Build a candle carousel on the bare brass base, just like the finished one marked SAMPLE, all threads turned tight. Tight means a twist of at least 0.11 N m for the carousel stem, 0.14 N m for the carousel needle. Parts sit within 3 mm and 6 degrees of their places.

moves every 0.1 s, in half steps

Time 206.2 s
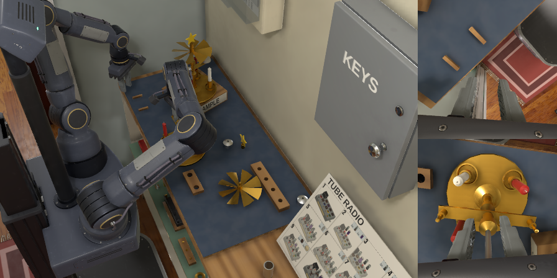C547 R464810563499600500440500580031e482745487 L411814617500600500456500410027e362708579

hold
hold
R500502497500500500482
hold
hold
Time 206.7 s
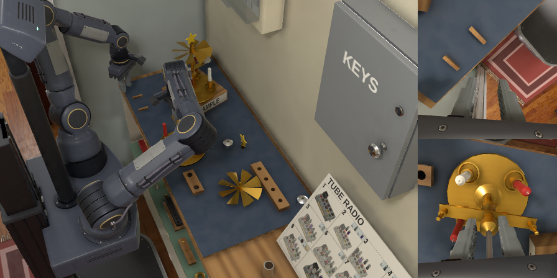C547 R464810563500600501438499579022e482745486 L411814617500600500456500410027e362708579

R499500499
hold
hold
R500500497500508500500
R500500497500546500490
R500500497500586500500e487480499
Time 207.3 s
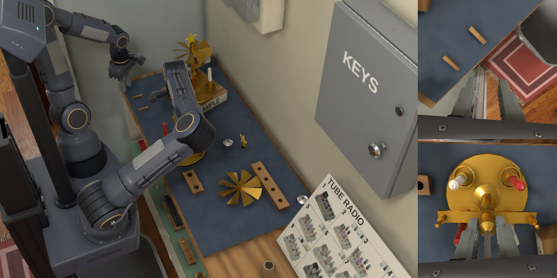C547 R464810563500600501459499591021e482744486 L411814617500600500456500410027e362708579

R500500497499604499500
R501500496499608499500
R501500496500608500500
R501500496500608500500e480474500
R500500497499608499500
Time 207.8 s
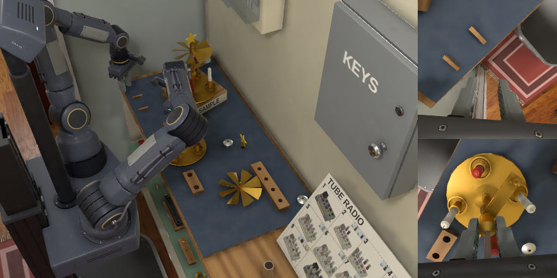C547 R464810563500600501547499588021e477737487 L411814617500600500456500410027e363708579

R500500497499608499500
R501500496500606500500
R501500496500606500500e479478502
R500500497499606501500
R500500497499608501500
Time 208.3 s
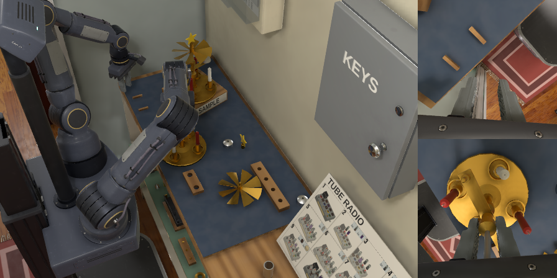C547 R464810563500600500600500495021e471731488 L411814617500600500456500410027e363708579

R500500497499610499500
R500500497499608499500
R501500496500606500500e475482503
R500500497500604500500
R500500497499608499500
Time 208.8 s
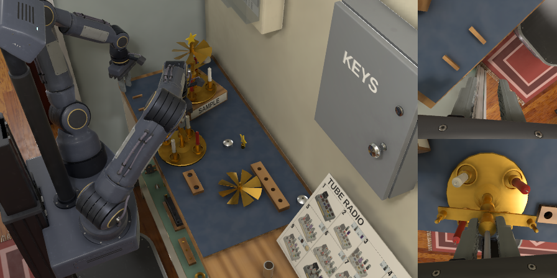C547 R464810563500600500548500412021e463725489 L411814617500600500456500410027e362708579

R500500497499608499500
R500500497500606500500
R500500497499606499500e476484505
R500500497499606499500
R500500497500606500500
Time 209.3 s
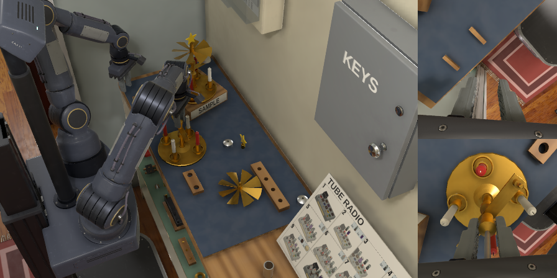C547 R464810563499600500449500414021e456721492 L411814617500600500456500410027e363708579

R500500497499606499500
R500500497499606499500
R500500497500608500500
R500500497500602500500
R500500497500564500500e484496502
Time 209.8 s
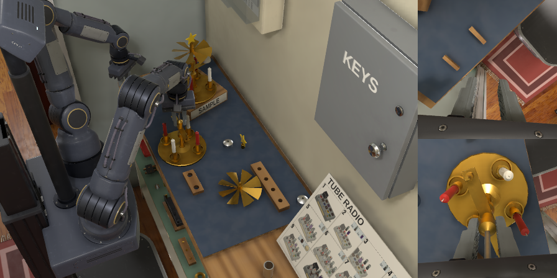C547 R464810563500600501401500486021e447718495 L411814617500600500456500410027e363708579

hold
R500500497500502500500
hold
R500500497500500500510
hold
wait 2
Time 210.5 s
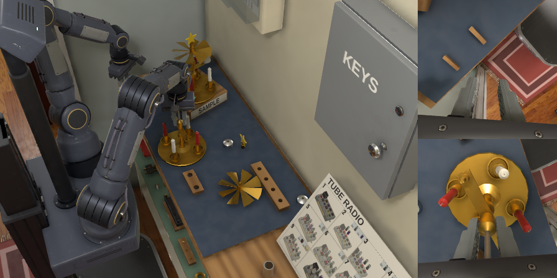C547 R464810563500600501400500496021e446718495 L411814617500600500456500410027e362708578

hold
hold
R497500497500492500500
R497502497500454500500
R499502496500414500500
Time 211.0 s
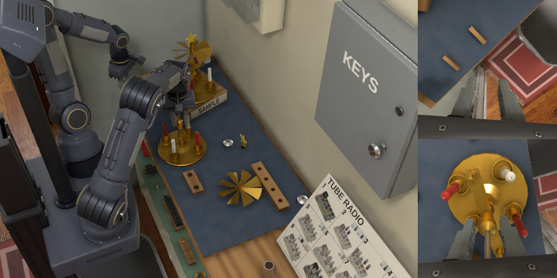C547 R464810563500600500404500472031e448718494 L411814617500600500456500410027e362708578

R500502497500396500500
R500500497500390500500
R499502496500394500500e532510487
R499502496500392500500
R500502497500394500500
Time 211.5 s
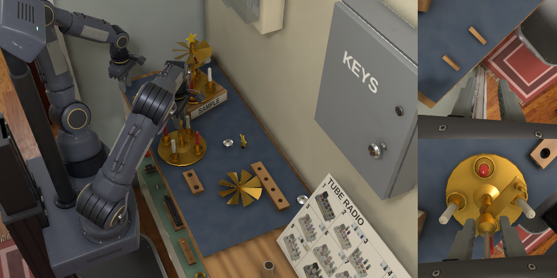C547 R464810563500600499475499403031e456721492 L411814617500600500456500410027e363708579

R499500499500394500500
R499500499501394501500
R500502497501394501500e531518488
R499502496500392500500
R499502496500394500500
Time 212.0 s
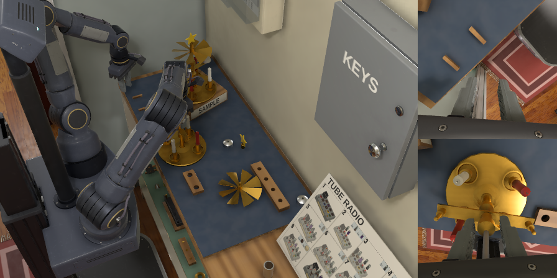C547 R464810563500600499569500427031e463726489 L411814617500600500456500410027e362708578

R499502499500394500500
R499502499500392500500e530520492
R500502497500394500500
R500502497501394501500
R497502497500394500500
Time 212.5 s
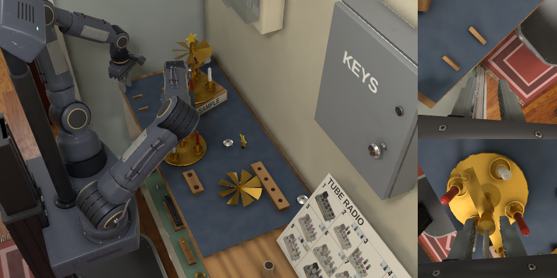C547 R464810563500600500599500512031e471731488 L411814617500600500456500410027e363708579

R499500499501394499500
R500502497500394500500e524524492
R500502497500392500500
R500502497501392501500
R497500497501394501500
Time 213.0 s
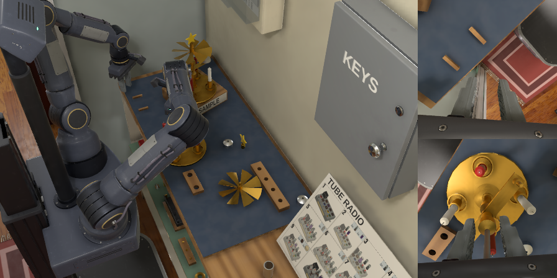C547 R465810563500600500533500594031e477738487 L411814617500600500456500410027e362708579

R499502496501394499500e521526498
R499502499501392499500
R499502499500392500500
R500500497500400500500
R500500497500438500500
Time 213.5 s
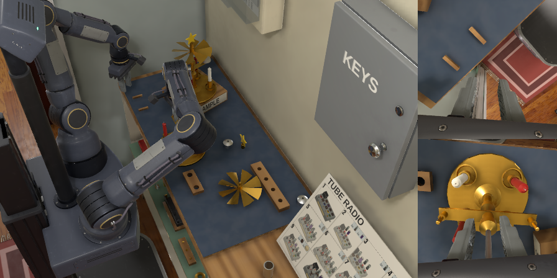C547 R464810563500600500441500581031e482745487 L411814617500600500456500410027e363708579

R500502497
hold
hold
R497502497500500500482
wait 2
R500500497
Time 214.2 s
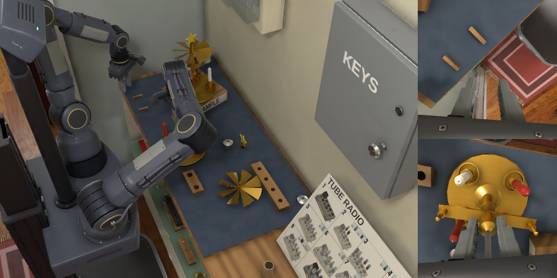C547 R464810563500600500438500579021e482745487 L411814617500600500456500410027e363708579

hold
hold
R500500497500524500500e499496499
R500500497500568500500
R500500497500600500500
